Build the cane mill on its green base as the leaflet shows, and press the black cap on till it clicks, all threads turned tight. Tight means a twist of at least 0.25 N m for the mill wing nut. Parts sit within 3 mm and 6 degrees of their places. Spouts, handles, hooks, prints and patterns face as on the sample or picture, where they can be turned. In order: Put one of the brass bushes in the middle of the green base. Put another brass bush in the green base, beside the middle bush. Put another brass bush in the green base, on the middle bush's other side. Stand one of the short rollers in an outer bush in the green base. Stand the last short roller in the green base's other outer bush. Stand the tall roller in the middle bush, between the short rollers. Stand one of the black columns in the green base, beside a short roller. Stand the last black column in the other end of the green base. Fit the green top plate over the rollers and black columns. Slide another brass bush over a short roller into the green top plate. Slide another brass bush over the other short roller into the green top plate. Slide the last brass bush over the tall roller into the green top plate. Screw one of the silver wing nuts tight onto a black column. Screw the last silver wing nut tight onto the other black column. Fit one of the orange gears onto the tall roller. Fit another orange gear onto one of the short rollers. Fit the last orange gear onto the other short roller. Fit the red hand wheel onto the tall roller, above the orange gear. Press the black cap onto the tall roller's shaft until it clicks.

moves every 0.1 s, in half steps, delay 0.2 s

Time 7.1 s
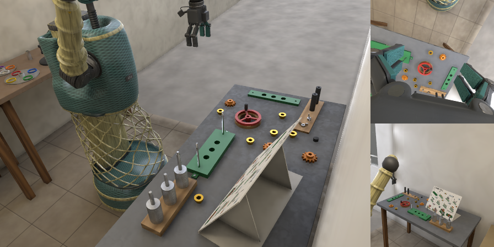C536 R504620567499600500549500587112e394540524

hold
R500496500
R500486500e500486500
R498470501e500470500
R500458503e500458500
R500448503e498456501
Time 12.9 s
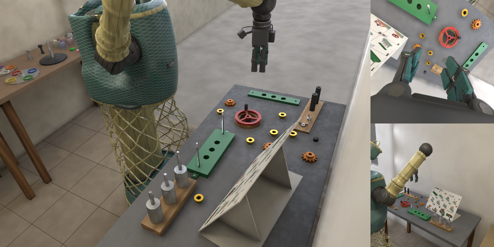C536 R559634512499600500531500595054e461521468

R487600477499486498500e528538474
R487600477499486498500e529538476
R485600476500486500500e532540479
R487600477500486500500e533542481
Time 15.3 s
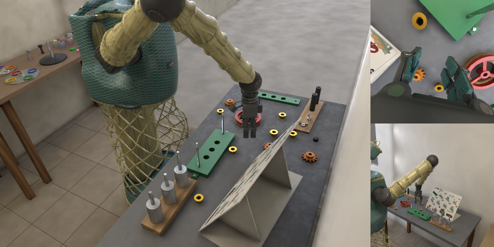C536 R546694496500600500515500599054e478545456

R453498471500532500500
R454500473500532500500
R456504474500530500500
R463508476498526501500
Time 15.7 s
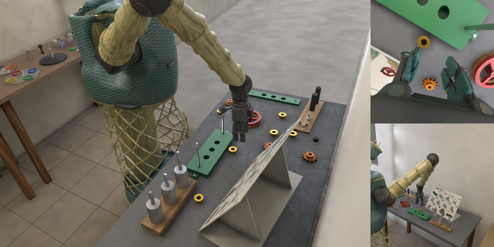C536 R536694490501600500538500592054e471540455

R472510482498520501500e490494498
R485506491e492502494
R496502498500502500500e497502497
Re501498502
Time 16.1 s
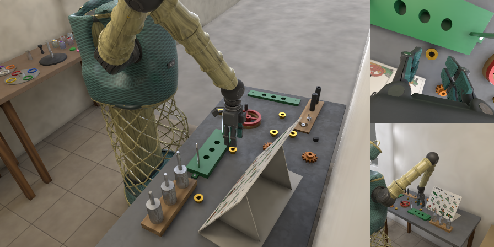C536 R530695486500600500551500586054e469538455

hold
hold
hold
R500526500
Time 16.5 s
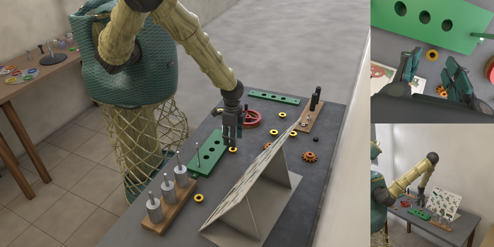C536 R530695486500600500551500586054e469538455

R498552501
R498558501
R500544500e534526503
R500524500e516518497
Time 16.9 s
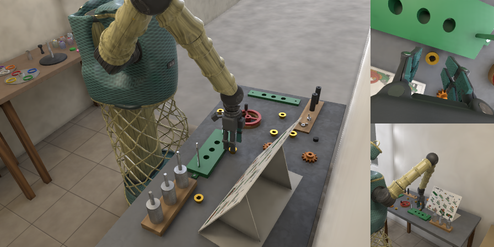C536 R530704486500600500551500586054e476542457

Re504506499
hold
R501498502500500500460
R500500500500500500460
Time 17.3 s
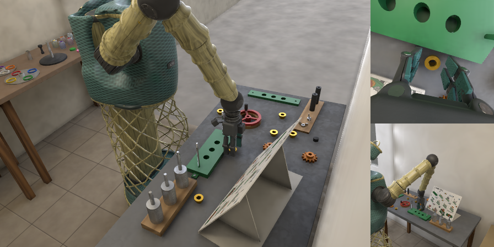C536 R530707486500600500551500586054e478544456

R500500500500500500460
R500500500500500500468
hold
hold
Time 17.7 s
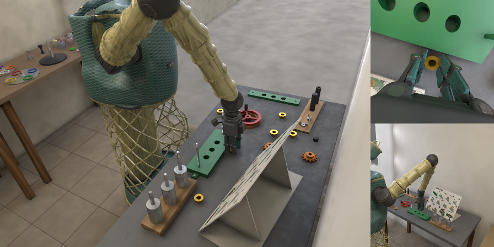C536 R530707486500600500551500586031e478544456

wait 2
R498480501
R496460501500498500500
R483448501500490500500
R468448503500480500500
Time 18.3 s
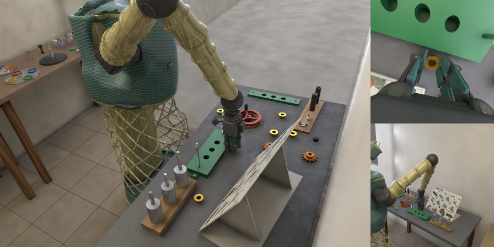C536 R529703486500600500551500586031e475542456

R458462503501472502500e442480480
R456480503500470503500e453492477
R454496501498468501500
R453502503500468500500
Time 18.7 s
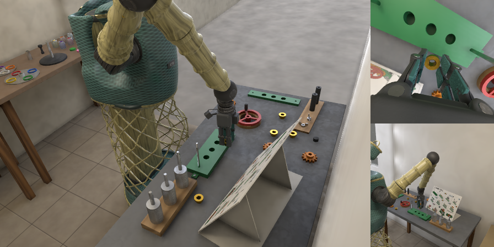C536 R521695486500600500534500594031e463537453

R453506503500468500500
R454512501500470503500e481504487
R461516503500474503500e490508488
R470518501500482500500
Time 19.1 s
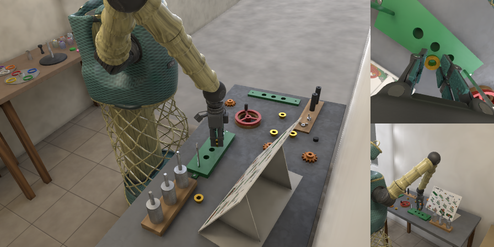C536 R511696487500600500511500599031e458537450

R484510500500490500500
R496502501
hold
hold
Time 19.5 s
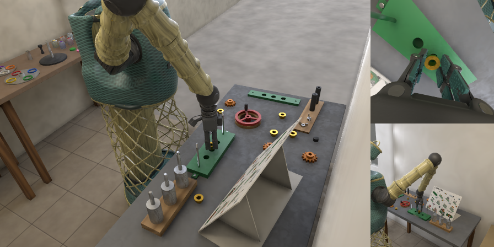C536 R507699487500600500501500600031e458538449

R503506503
R501512504
R501516504
R501516502
R501518502
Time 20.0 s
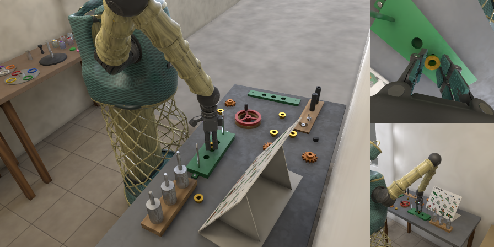C536 R507701487500600500502500600031e461539450

R501516502
R500512500
hold
hold
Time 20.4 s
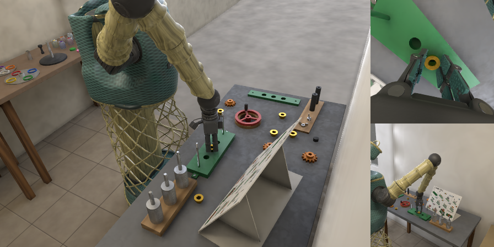C536 R508703488500600500502500600031e463540450

R500514500e508512494
R500520500e513516494
Re512512495
hold
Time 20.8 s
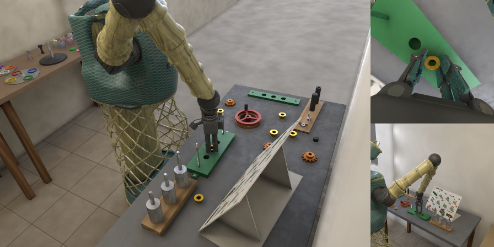C536 R508704487500600500502500600031e464541449

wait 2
R500506500
R500502500500500500514
R500500500
hold
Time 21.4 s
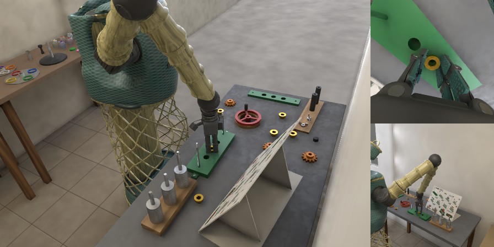C536 R508705487500600500502500600031e464541449

hold
hold
hold
R498474501
R500444503e453464505
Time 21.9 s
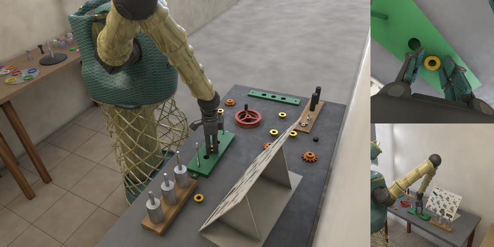C536 R508705487500600500502500600045e464541449

R501416507500498500500e427454506
R500402513500496500500e415452507
R505396522500494500500e418454510
R508398532500490500509e429460512
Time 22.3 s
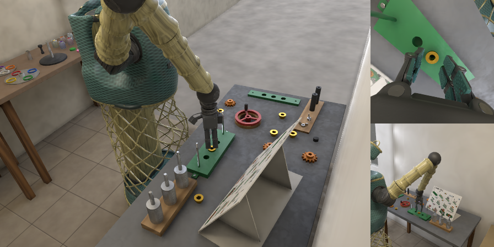C536 R508691488500600500501500600045e450532451

R512406550501486502500e451466517
R515418565501482502500e475470523
R520440582500476503500e509476529
R523460595500470500500e538482534
